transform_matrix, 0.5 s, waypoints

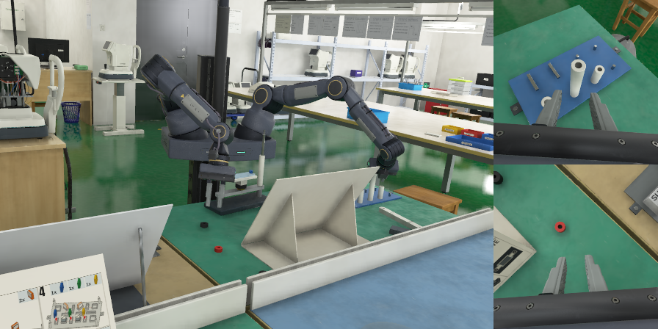R 618 -153 874, 33 -14 -93, -38 -92 1, 26. L 388 579 873, -67 24 -71, 34 94 0, 40. Base. Camera 1974 -493 1389, -92 30 -26, 29 95 7
right matrix: 0.862 -0.382 0.333 0.618 -0.354 -0.924 -0.143 -0.153 0.363 0.006 -0.932 0.874; gripper: 0.026
left matrix: -0.663 0.341 -0.667 0.388 0.241 0.940 0.242 0.579 0.709 0.000 -0.705 0.873; gripper: 0.040
base: 0.000 0.000 0.000

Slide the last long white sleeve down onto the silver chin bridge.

right matrix: 0.862 -0.382 0.333 0.618 -0.354 -0.924 -0.143 -0.153 0.362 0.005 -0.932 0.874
left matrix: -0.662 0.341 -0.668 0.342 0.241 0.940 0.241 0.596 0.710 -0.001 -0.704 0.824
